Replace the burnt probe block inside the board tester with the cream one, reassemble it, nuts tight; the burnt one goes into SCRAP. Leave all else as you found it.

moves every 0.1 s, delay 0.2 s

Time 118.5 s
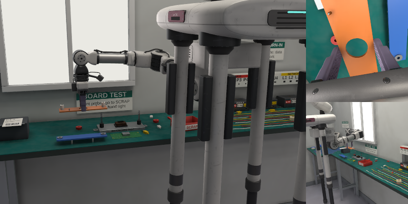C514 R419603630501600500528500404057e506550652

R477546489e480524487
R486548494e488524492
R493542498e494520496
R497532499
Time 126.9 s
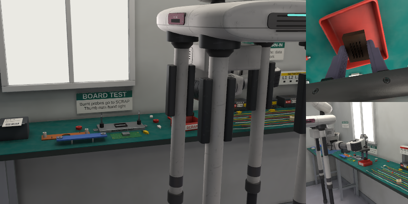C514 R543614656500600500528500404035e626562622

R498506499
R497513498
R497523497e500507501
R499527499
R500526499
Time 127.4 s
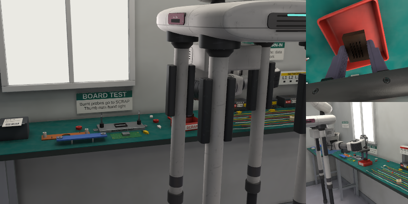C514 R542617655500600500528500404035e626564622

R500521500
R500514500
R500510500501500500514
R500506500
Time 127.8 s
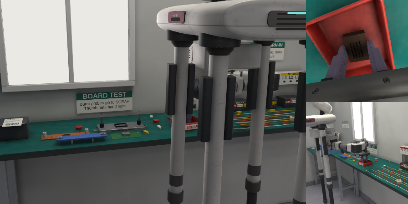C514 R542626655500600500528500404035e626568622

hold
hold
hold
hold
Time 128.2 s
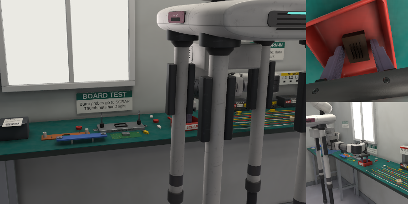C514 R542629655500600501528501404049e626569622

R500492500
R500485500
R500479500
R500476500
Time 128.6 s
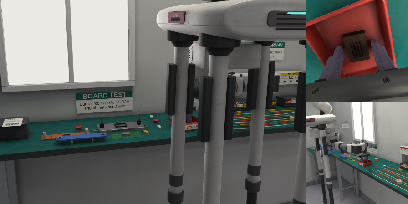C514 R542627655500600501528501404049e626569622

R503473501499503500500
R508471503500506500500
R522474507500509500500e511485482
R534477511500510500500e514487474
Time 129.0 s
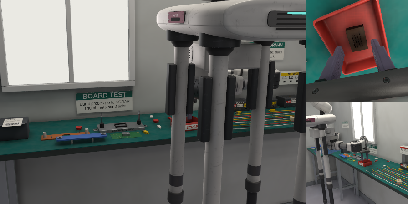C514 R543618655500600500525500403049e626565622

R545481514499511500500e517491467
R548484515500511500500e515496467
R550485516500511500500e513495468
R550485516500511500500e510494472
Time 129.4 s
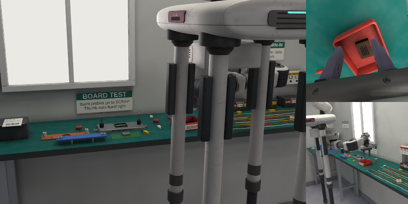C514 R554609659500600500514500401049e631560613

R551485516500511500500
R550485516500511499500
R550486516500510499500e504484481
R549485516500510499500e502474482
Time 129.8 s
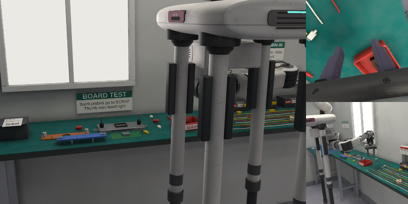C514 R577603666499600500496500400049e636558600

R547485516500510500500e501478486
R543487514500510500500e500488492
R533490511500507500500
R522494507501505499500
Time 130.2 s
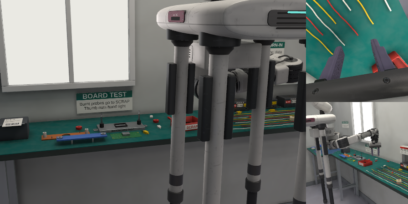C514 R596597673500600500482500402049e637551594

R511496504
R504499501500501500500
hold
hold
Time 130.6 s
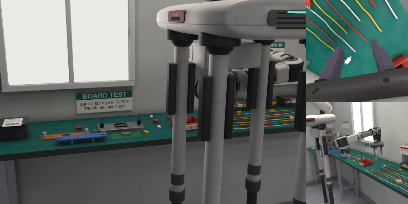C514 R604594675500600500476500403049e637550592

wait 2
B500499500
B501495496
B504486489
B506476481
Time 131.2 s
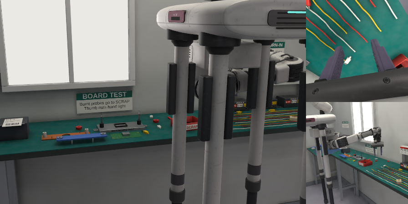C514 R604595675500600500476500403049e637550592

B508468476
B509463473
B510462472
B509465473
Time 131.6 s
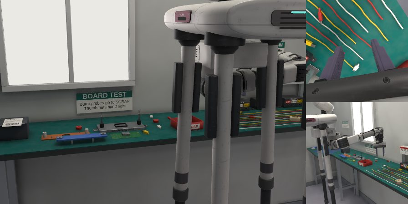C514 R618595677500600500472500404049e647550593

B507472478
B505481485
B502491493
hold
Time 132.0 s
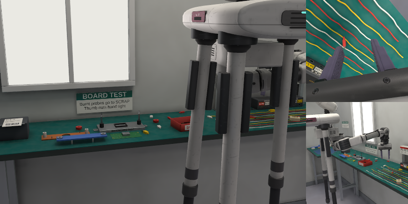C514 R641595680500600500466500406049e666550594

hold
hold
hold
hold
